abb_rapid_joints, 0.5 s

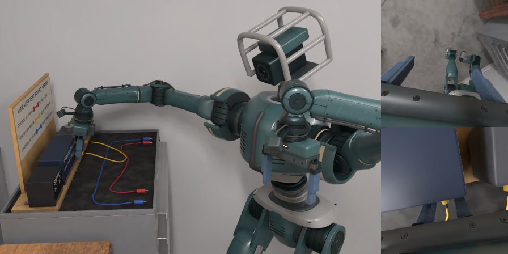R joints 107 83 -101 80 85 -87 34, 430 -598 51, 15 -11 -98, -61 -79 0, 32. L joints 153 57 -122 109 -53 102 -133, 355 278 233, 0 0 -100, 0 -100 0, 110. Torso joints 395. Base. Camera 1070 792 696, -60 -72 -35, -76 65 -1
T_ROB_R: MoveAbsJ [107.2,83.5,-101.3,79.7,85.2,-87.2,33.7], vmax, fine, tool0;
T_ROB_R: g_MoveTo 31.5;
T_ROB_L: MoveAbsJ [152.8,56.8,-122.5,109.3,-53.2,101.5,-133.3], vmax, fine, tool0;
T_ROB_L: g_MoveTo 110.0;
Set_torso [395.3];
Set_base [0.0,0.0,0.0];

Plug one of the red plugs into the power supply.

T_ROB_R: MoveAbsJ [109.8,84.6,-98.3,82.4,85.6,-92.1,27.5], vmax, fine, tool0;
T_ROB_L: MoveAbsJ [152.9,56.8,-122.5,109.3,-53.2,101.5,-133.3], vmax, fine, tool0;
Set_base [0.1,0.0,0.0];
